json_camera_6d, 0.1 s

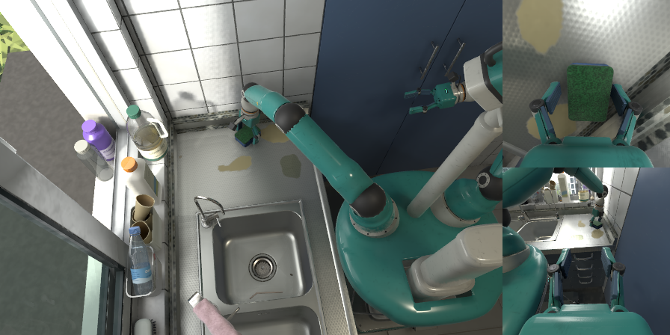R 548 -222 1300, -96 18 21, -6 -88 47, 52. L -16 -131 1548, -8 59 80, -69 -61 38, 84. Camera 2125, -6 -46 -88
{"right": {"position": [0.548, -0.222, 1.300], "rotation": [-0.266, -0.435, -0.860, -0.063, -0.883, 0.466], "gripper": 0.052}, "left": {"position": [-0.016, -0.131, 1.548], "rotation": [-0.715, 0.525, -0.462, -0.695, -0.608, 0.383], "gripper": 0.084}}

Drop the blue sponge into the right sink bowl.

{"right": {"position": [0.548, -0.222, 1.300], "rotation": [-0.266, -0.435, -0.860, -0.063, -0.883, 0.466], "gripper": 0.052}, "left": {"position": [-0.016, -0.132, 1.547], "rotation": [-0.714, 0.526, -0.462, -0.695, -0.609, 0.382], "gripper": 0.083}}
